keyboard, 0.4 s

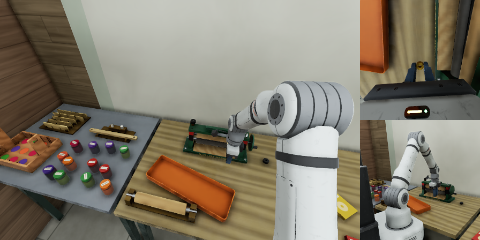R 235 649 497, 0 100 -1, 24 1 97, 19. Camera 728, 0 63 78, 100 0 0

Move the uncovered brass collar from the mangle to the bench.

> a6 f50 s5 x9
